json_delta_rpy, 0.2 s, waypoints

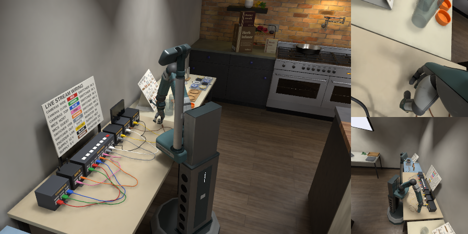R 468 -68 881, -2 60 -80, 6 -80 -60, 11, tips 17 29 106, 17 66 108, 6 44 74. Base. Camera -1133 1162 2043, 65 -59 -48, -66 -75 3

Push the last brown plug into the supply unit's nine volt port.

{"arm": {"position": {"x": 0.1, "y": 0.0, "z": -13.1}, "rotation": {"roll": -0.1, "pitch": -0.2, "yaw": 0.0}, "thumb": {"thumb_x": -0.1, "thumb_y": -0.7, "thumb_z": -0.1}, "index": {"index_x": 0.1, "index_y": 0.2, "index_z": -0.5}, "middle": {"middle_x": 0.0, "middle_y": 0.1, "middle_z": 0.3}}, "base": {"forward": 0.2, "left": 0.0, "turn_left": 0.0}}
